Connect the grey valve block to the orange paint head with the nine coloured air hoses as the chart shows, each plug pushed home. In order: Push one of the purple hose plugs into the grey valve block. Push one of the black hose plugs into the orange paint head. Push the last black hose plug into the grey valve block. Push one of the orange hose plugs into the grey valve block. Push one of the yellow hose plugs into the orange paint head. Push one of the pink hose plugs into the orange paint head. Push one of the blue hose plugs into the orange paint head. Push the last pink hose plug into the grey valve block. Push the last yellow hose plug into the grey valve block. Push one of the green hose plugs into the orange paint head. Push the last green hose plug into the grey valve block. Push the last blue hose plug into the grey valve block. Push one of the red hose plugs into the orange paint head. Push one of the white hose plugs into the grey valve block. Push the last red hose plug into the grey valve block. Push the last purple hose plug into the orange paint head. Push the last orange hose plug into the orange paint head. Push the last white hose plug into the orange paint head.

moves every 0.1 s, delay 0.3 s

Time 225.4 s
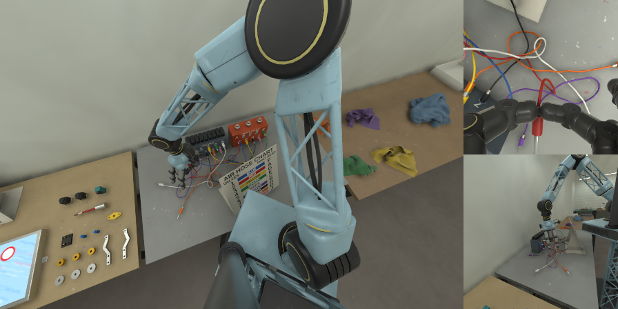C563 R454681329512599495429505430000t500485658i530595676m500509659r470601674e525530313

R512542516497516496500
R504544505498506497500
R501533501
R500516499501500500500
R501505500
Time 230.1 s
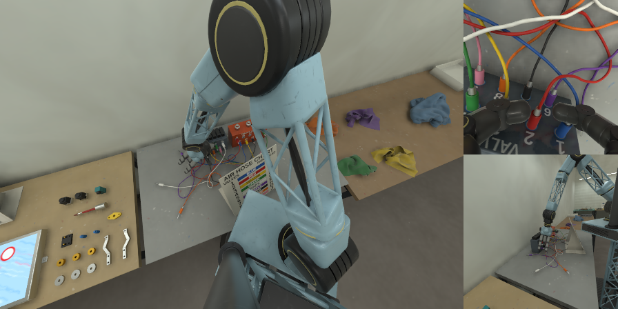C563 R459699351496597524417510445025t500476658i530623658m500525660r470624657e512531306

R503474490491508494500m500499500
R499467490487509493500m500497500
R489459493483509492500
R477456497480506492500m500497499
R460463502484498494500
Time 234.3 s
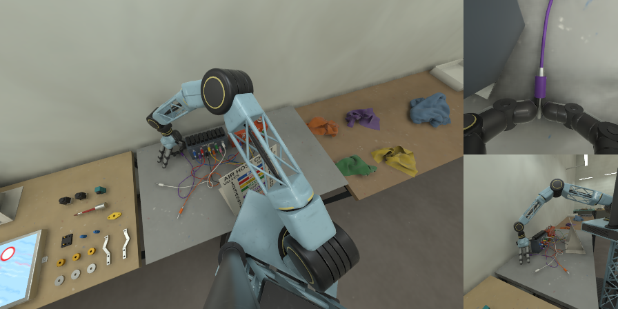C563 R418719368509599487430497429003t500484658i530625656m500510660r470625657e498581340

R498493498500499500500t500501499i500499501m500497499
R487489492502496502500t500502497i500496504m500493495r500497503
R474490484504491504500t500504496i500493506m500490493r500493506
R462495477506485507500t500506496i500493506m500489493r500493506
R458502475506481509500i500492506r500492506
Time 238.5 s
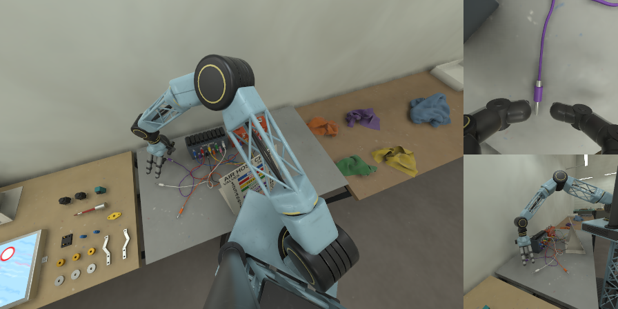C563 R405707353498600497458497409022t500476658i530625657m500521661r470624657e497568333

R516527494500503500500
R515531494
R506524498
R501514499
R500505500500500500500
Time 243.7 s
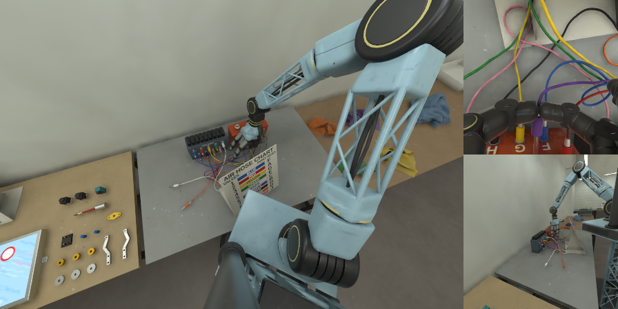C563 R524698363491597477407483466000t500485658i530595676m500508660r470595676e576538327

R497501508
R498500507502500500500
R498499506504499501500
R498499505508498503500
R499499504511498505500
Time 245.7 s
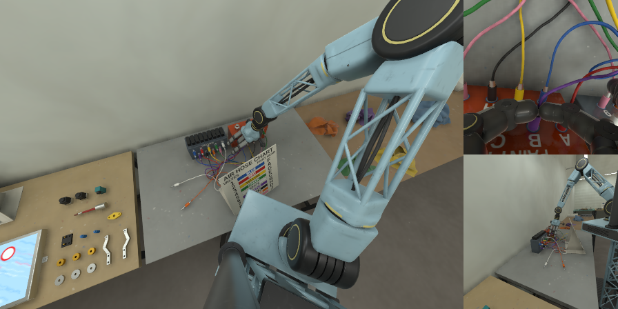C563 R520699374476596510414483452000t500484659i530595676m500508660r470595676e579534323

R500499499
hold
hold
hold
hold
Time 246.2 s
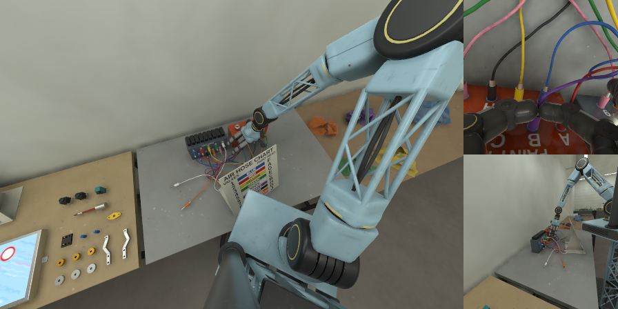C563 R520699373475596511414484452000t500484659i530595676m500507660r470595676e579533322

hold
Ri500503499m500492495r500502499
Rt500501497i500514493m500501498r500514493
Rt500494498i500522488m500511500r500517491
Rt500492499i500521487m500514501r500521487
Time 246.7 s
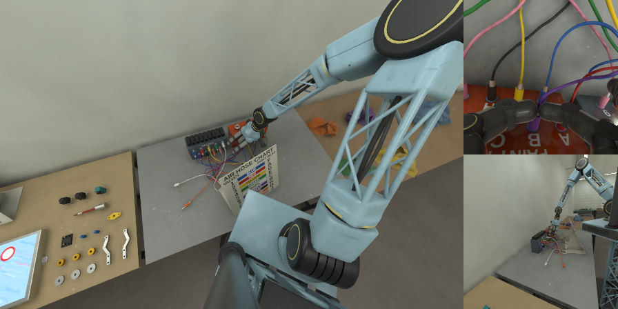C563 R520699373475596511414484452000t500484659i530595676m500507660r470595676e579533322

Rt500492500i500514490m500513502r500516489
Rt500495500m500506501r500513490
Rt500498500i500505495m500502500
Ri500505496
hold
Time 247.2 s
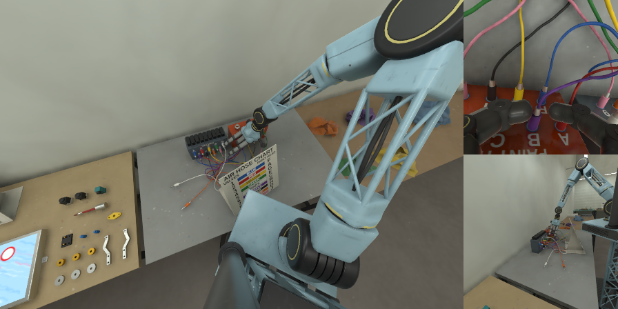C563 R520699373475596511414484451022t500476658i530620661m500521660r470621660e579533322

hold
R502491496496502498500i500504496
R504474489490504495500
R500460482485503491500
R490454475482498488500i500504496
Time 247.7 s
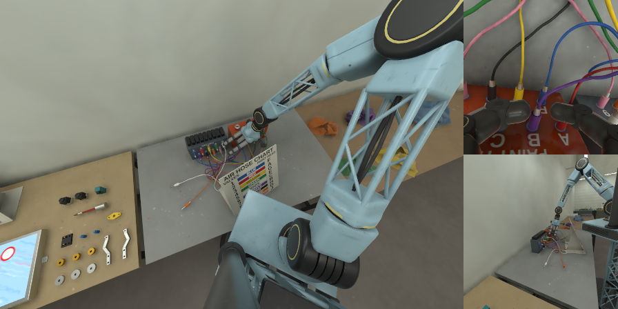C563 R521698373476597509414483453022t500476658i530622659m500521660r470625657e579532321

R477462469483489487500i500503497
R464479462490478490500
R456495456496471494500
R453504452499467497500
R453507453501467499500i500503497
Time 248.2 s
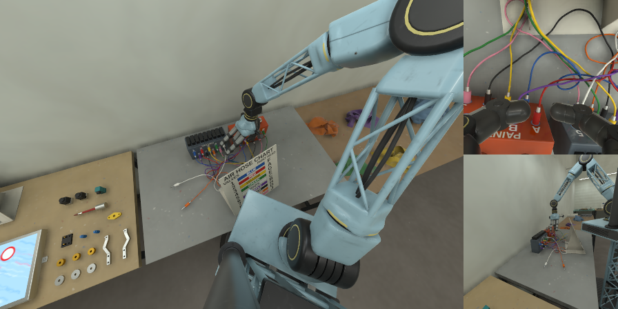C563 R513680359494599486417487446023t500476658i530621660m500521660r470625657e571525313

R454507453502467500500
R454507453503468502500e466500499
R455507453502468502500i500503497e465501499
R455509454502468502500
R455511455502469503500i500503497
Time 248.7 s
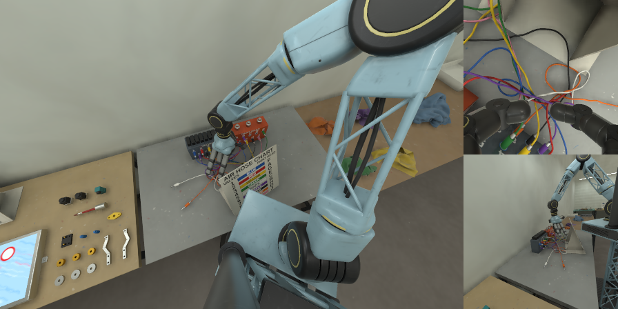C563 R489683335505599488461491409023t500476658i530619662m500521660r470625657e554525314

R455514455501469503500i500506494
R457517455501470503500
R457520456501470503500i500507494
R457522456501471504500
R458524458500472504500i500503497
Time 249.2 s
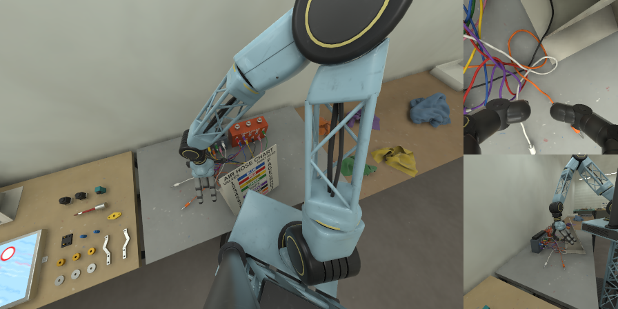C563 R466690312506600495516494401023t500476658i530618662m500521660r470625657e534530316

R461526461500473503500i500503497
R467526467500477503500
R476524475500483502500i500505496
R485518485500490502500
R493509494500495501500i500503497
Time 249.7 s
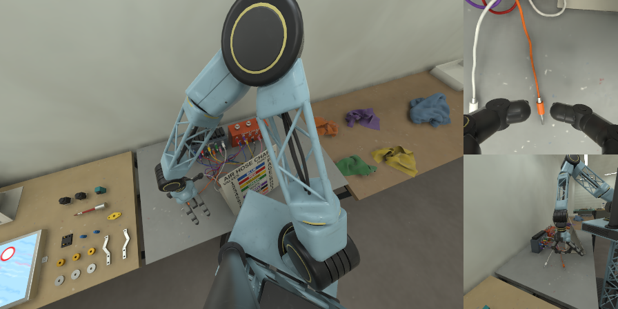C563 R446702291504600498560496420023t500476658i530621660m500521660r470625657e510542319

hold
hold
hold
hold
R505514506499500501500
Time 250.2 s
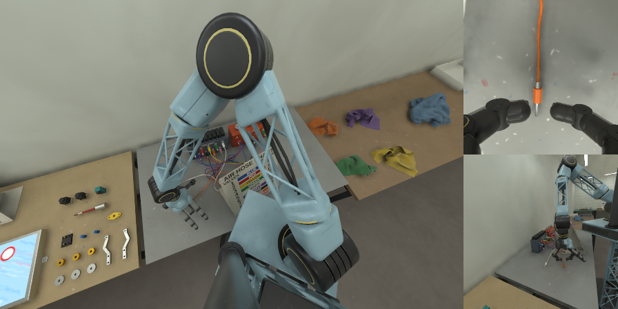C563 R441707287503600498568497427023t500476658i530625657m500521660r470625657e503547320

R509528511
R508532510
R503524504
R501512500
R501504500500500500500
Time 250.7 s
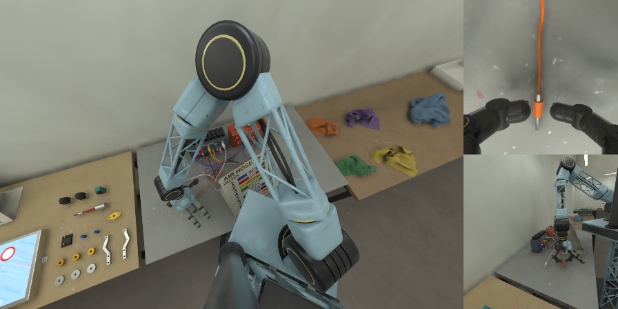C563 R444716290502600497568497427023t500476658i530625656m500521660r470625657e501551322

R500500500
hold
Rt500502500m500498500
R501499500t500505500m500495500
R502499500t500505500m500495500
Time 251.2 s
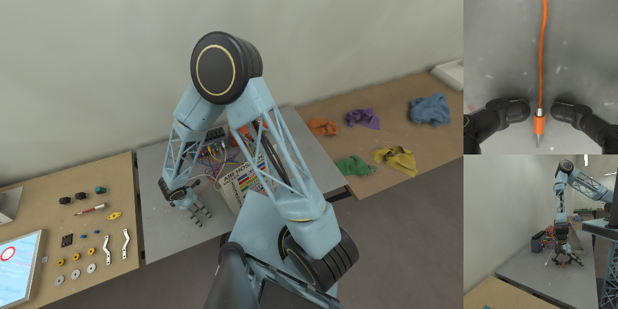C563 R444719290502600497568497427023t500476658i530625656m500522660r470625657e499554323

Rt500504500m500495500
Rt500504500m500495500
Rm500495500
Rt500504500m500495500
Rt500504500m500495500
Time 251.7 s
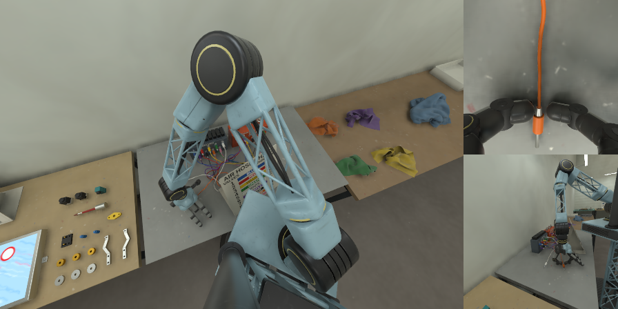C563 R444719290502600497568497427011t500481658i530625656m500515660r470625657e499553323

Rt500504500m500495500
Rt500505500m500496500
R501499500t500501498i500499501m500498498
R501496500t500502497i500495504m500495496r500497502
R501492500500501500500i500493506r500495504
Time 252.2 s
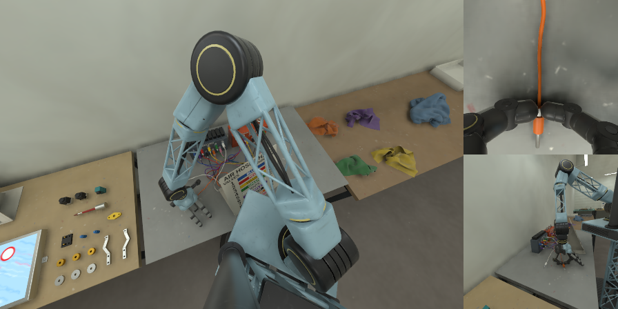C563 R444719290502600497568497427001t500485659i530625656m500510661r470625657e499553323

R503481504500503500500t500503498i500493506m500494497r500493506
R507469509500506500500i500492506r500492506
R514456519501513499500t500504499i500492506m500493497r500492506
R519449526501520499500t500505498i500492506m500492496r500492506
R524447532501526498500i500492505r500492505
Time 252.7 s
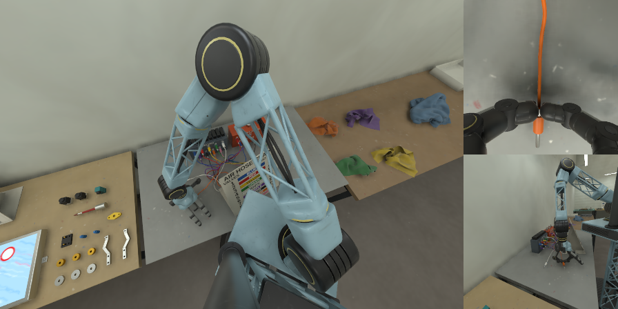C563 R446712292502600497565497424001t500485657i530617663m500509660r470618663e506548322

R528450536500529498500t500506497i500492505m500491495r500492505
R532454539500531497500i500493504m500490495r500493504
R535459541500531497500i500492504r500492505
R540466542500531497500i500493504r500492504
R545473542500531497500i500494503
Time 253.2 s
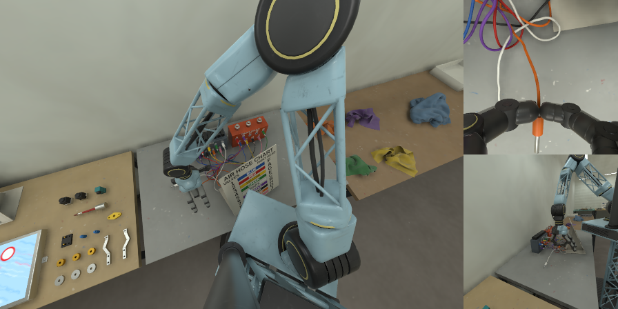C563 R458686308503600498526497403000t500486658i530605671m500508660r470606671e531529314

R549481542500531497500i500495502r500496502
R552487541500529496500r500496501
R555493540500527496500
R556497539499526497500
R557501538499525497500
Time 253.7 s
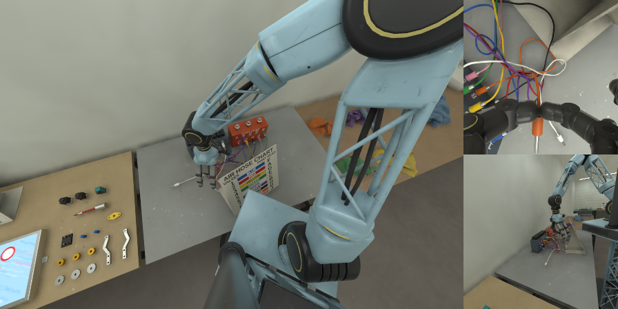C563 R482673330506600495472497404000t500486658i530596676m500508660r470597675e551519304

R557503537499525497500
R557504536499524497500
R557504536499524498500
R558506537499523497500
R557509536498523497500
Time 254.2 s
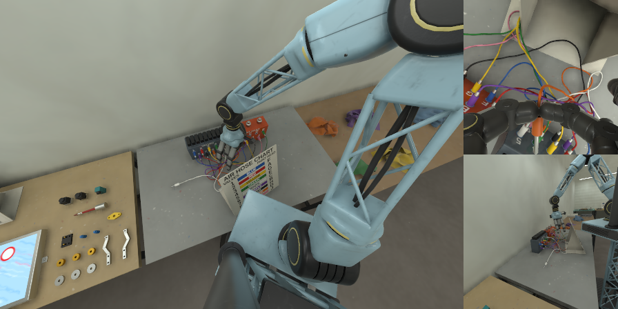C563 R511674349507599490433497426000t500486658i530595676m500508660r470594676e564518304

R555516535497522496500
R551524532496519496500
R538537523495513496500
R522545514495507497500
R508543506
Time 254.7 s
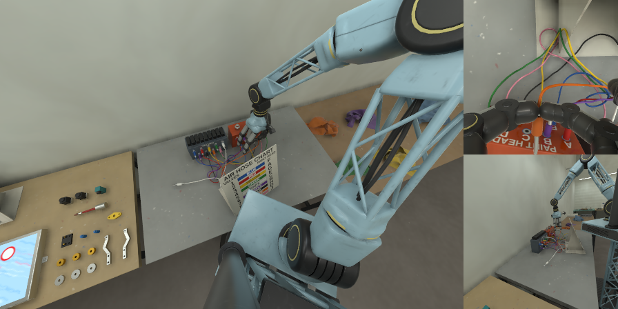C563 R539680367506598482409498458000t500486658i530595676m500508660r470594676e575526313

R502532502500499499500
R500517499
hold
hold
hold
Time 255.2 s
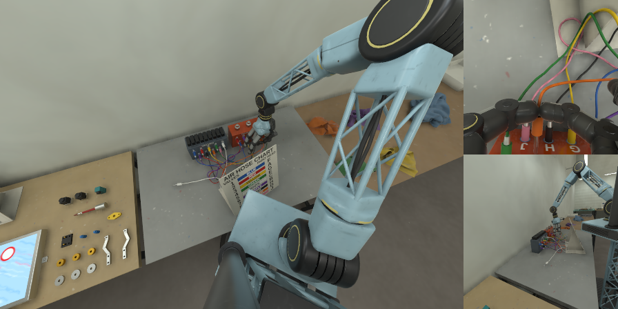C563 R546698370506597477407497464000t500486658i530595676m500508660r470596675e577538327

R497500504501499498500
R494500508502498498500
R493500509
R496500508
R498500507502500500500
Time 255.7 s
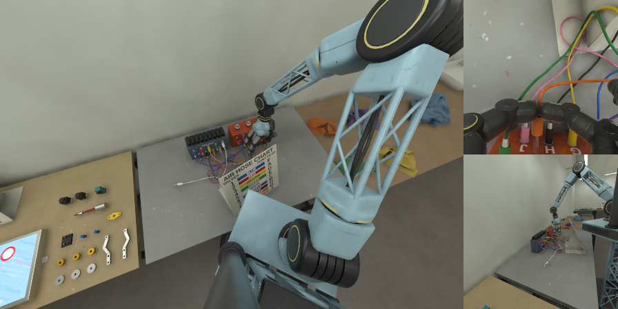C563 R545698372508597478408499462000t500486658i530595676m500508660r470596675e576538328

R497501508504499501500
R496500507507498503500
R496501507510497504500
R496501508513496505500
R495500509514495506500
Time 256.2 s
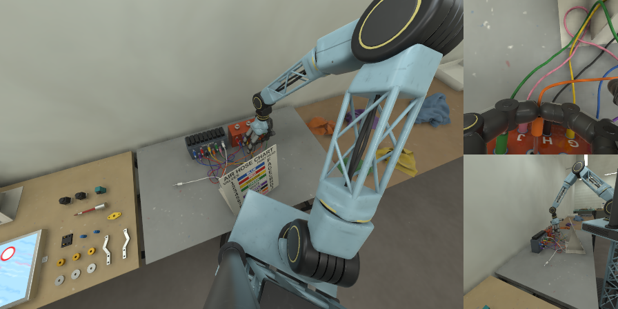C563 R543699374507598483409499458000t500485658i530595676m500508661r470596675e575538328

R495499511514494508500t500508496i500499501m500489494r500499501
R496500509512494508500
R496499510511495507500
R493498514509496505500
R490498519
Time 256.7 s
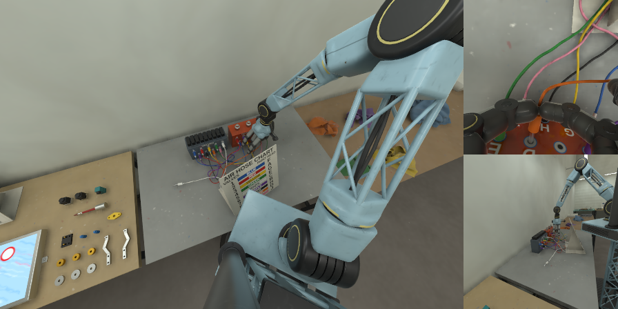C563 R543700377497600505414500449000t500485659i530595676m500508661r470597675e578532321

R489498524
R488498526
R487497527
R486497527503498502500
R486497525
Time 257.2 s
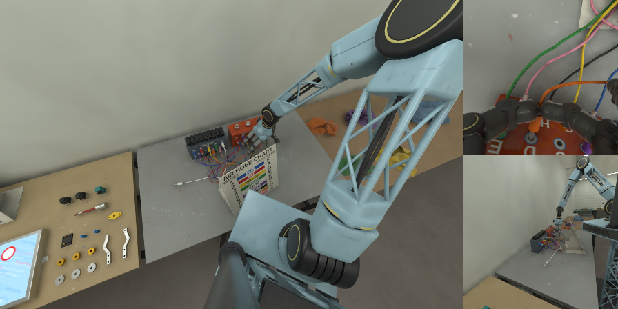C562 R542700379493599510415500447000t500486659i530595677m500509660r470597675e578532322

R488497520
R490497515
R491497515
R491497515
hold
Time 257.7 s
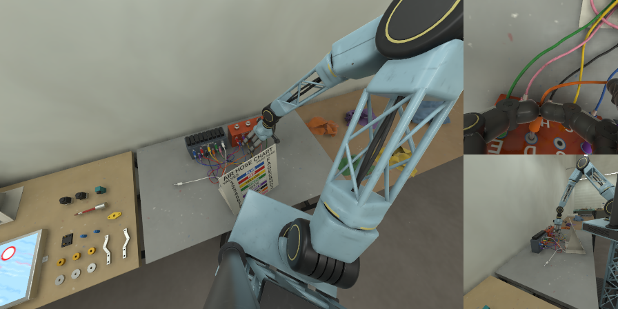C563 R542700378493599511415500447000t500486659i530594677m500509660r470597675e578531321

hold
R494498505504499503500
R497498497506500504500
R499498495507500504500
R500499496506499504500
R500500497504499503500
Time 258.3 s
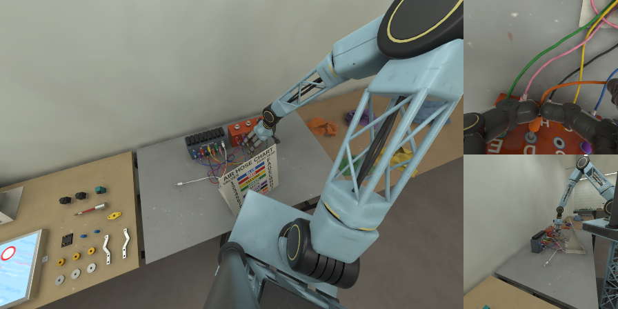C563 R542700377491599514415500447000t500485660i530594677m500509660r470597675e577530318

R501500499
hold
hold
R499499501
R498499502501500499500
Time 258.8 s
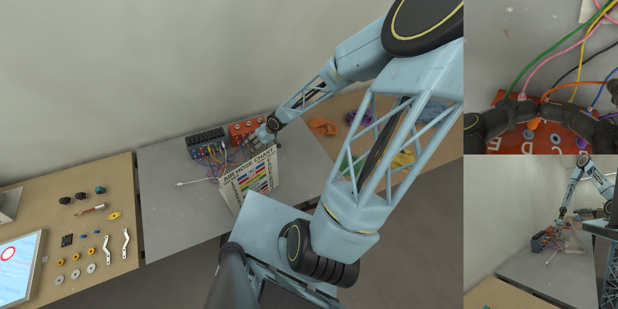C563 R543699376487597521415500447000t500485660i530594677m500508660r470595676e577528316

R498499503502499498500
R498499505503498497500
R498499506502496495500
R497498507502495495500
hold
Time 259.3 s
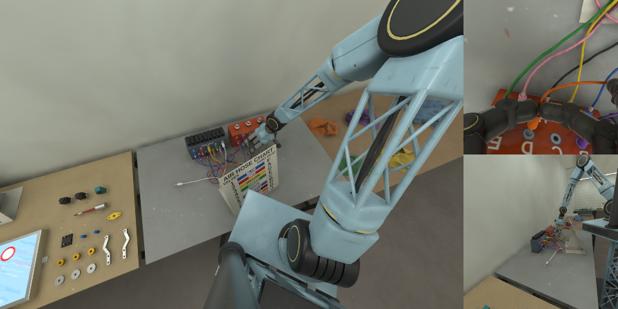C563 R542699376488597522416502447000t500485660i530594677m500508660r470595676e572527316

R497499506
hold
hold
R498500504502497497500
R497500506503494496500
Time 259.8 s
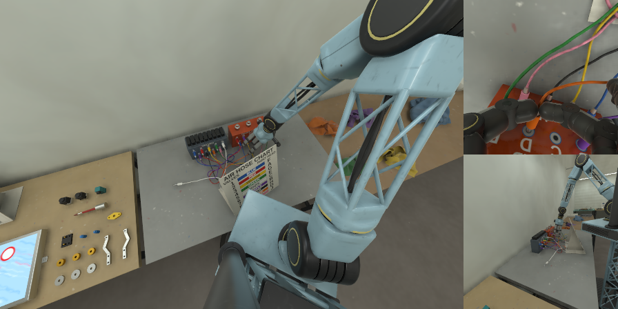C563 R542699378492597523418507443000t500485660i530595677m500508660r470595676e566527316

R495500509504492495500
R495500511505492495500
R494500513505493496500
R492500515504494496500
R492500516
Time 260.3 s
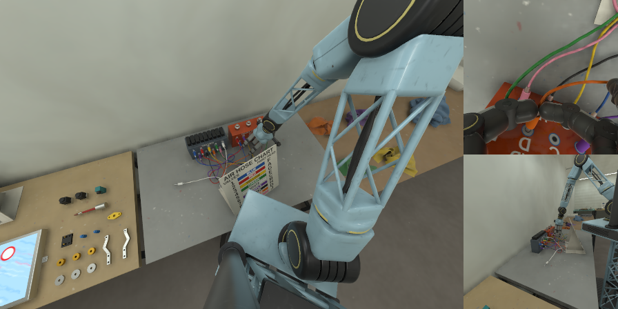C563 R542700378495597526423512438001t500485660i530595677m500509660r470595676e556526316

R493501513501497498500
hold
R496500507
R497500504
R498500500
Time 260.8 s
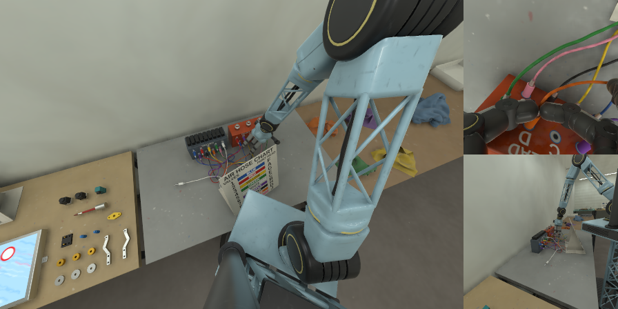C563 R541699381497596529427517434001t500485660i530595677m500509660r470596675e551527316

hold
hold
hold
R498501504
R497501507500499500500
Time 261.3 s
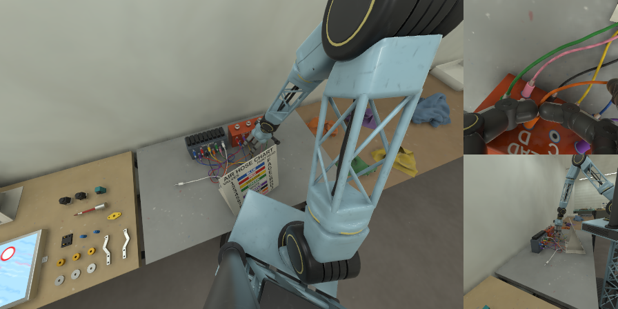C563 R541699380497596529427517434000t500484660i530595677m500508660r470596675e550526315

R495500510
R495500512
R494500512
R494500510
R496500506
R497500501
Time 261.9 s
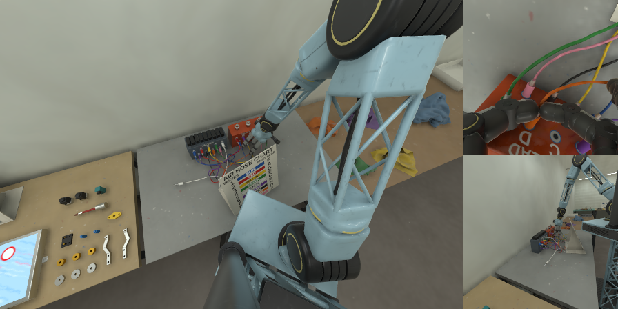C563 R541699381497596528427517434000t500485660i530595677m500509660r470596675e553527317

R498500501
R498500501
hold
hold
R499500499
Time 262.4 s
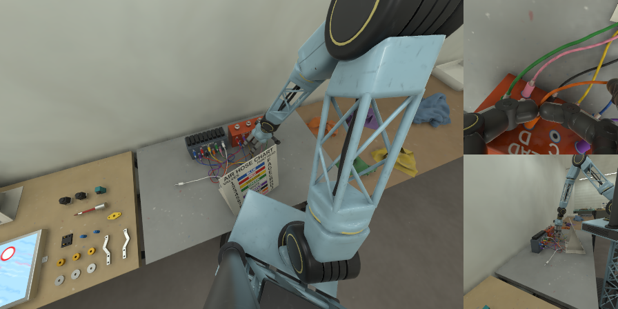C563 R541699381496596529427517434000t500485660i530595677m500508660r470596675e552526316

R500500497
hold
hold
hold
Rt500508494i500503498m500492495r500501500
Rt500501496i500514492m500501497r500512494
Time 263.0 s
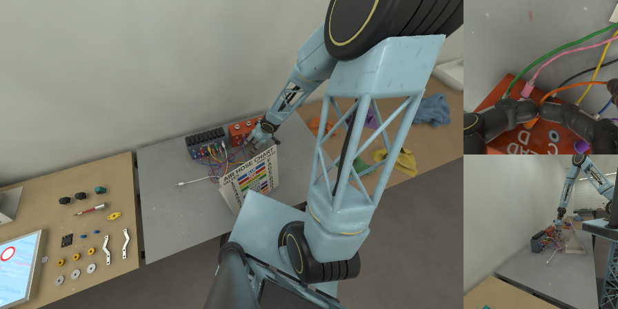C563 R541699380496596529427517433000t500484660i530595677m500507660r470596675e551526315

Rt500495498i500524486m500511500r500522487
Rt500492499i500521487m500514500r500519488
Rt500492500i500516489m500515502r500519486
Rt500495500m500507501
Rt500498499i500505496r500508493
Ri500505496r500504496
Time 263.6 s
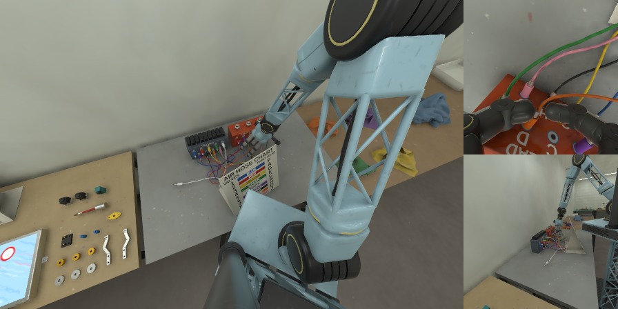C563 R541699380496596529428517433018t500478659i530618663m500520660r470618663e551526315

Ri500504496m500499500r500503497
Rr500505495
R500494498498504498500i500503497r500506494
R501481494493510494500i500505496e509490487
R501470491489515491500e505487481
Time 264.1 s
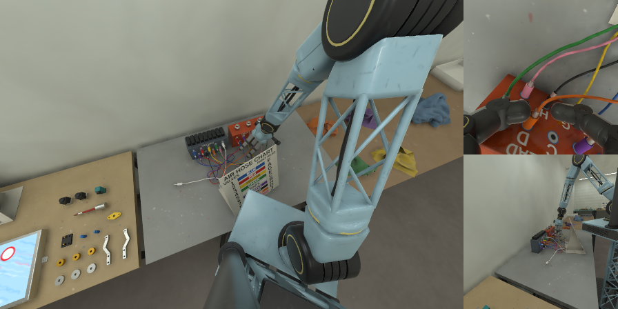C563 R541699380496596529428518433023t500476658i530622660m500522660r470624658e550526315

R494465489485516490500i500503497r500505495e497488482
R486464487482515491500e488493487
R475468484482510493500r500501498e482496491
R459480478486498496500r500499501e480498494
R446492474491487499500
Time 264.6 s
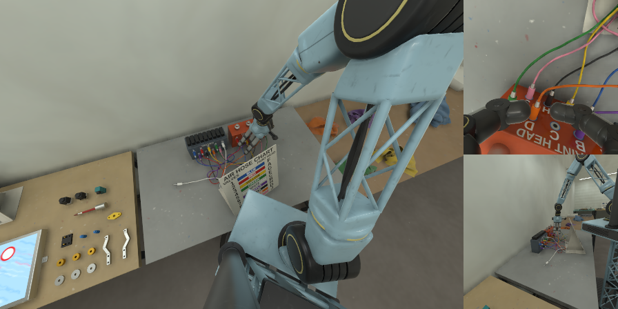C563 R540686375514599509417517447022t500476658i530625656m500521660r470627655e549521307

R441501471495480501500
R441505470497477502500r500500499
R441507469498477503500
R441507470499477504500r500501499
R442506470499478504500r500503497
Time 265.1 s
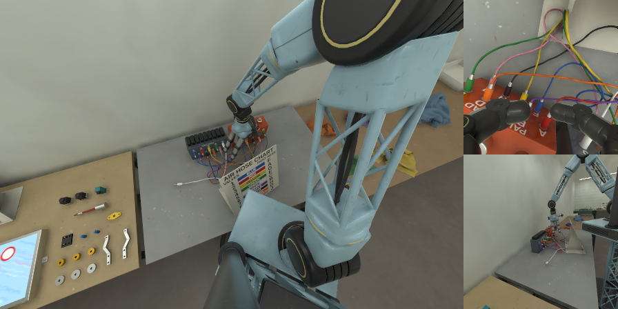C563 R514682362516599499431511429022t500476658i530625656m500521660r470625657e540520304

R443507469498479504500r500503497
R443508468498480504500r500504496
R444510469498481504500e477508502
R444512469498481504500r500505496e475511504
R444515469497481504500e474514507
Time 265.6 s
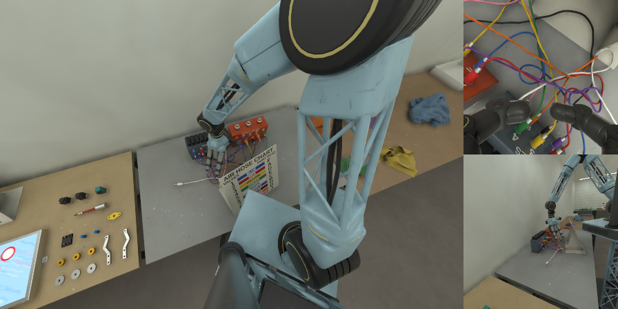C563 R484685346511599502463506407022t500476658i530625656m500521660r470620661e530522303

R445518469497482504500e472517510
R445519469497482503500r500501499
R446521470498482503500
R448523471497482503500
R451525472497484503500
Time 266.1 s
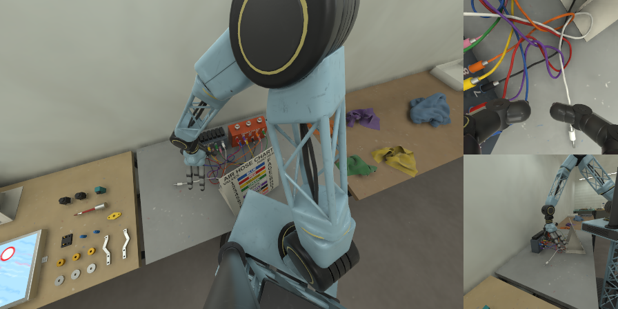C563 R455693330505600500495500400022t500476658i530625656m500521660r470625657e515530307

R457524475498486503500
R467523481499489502500
R479518488499493502500
R491510495499497501500
R498503499
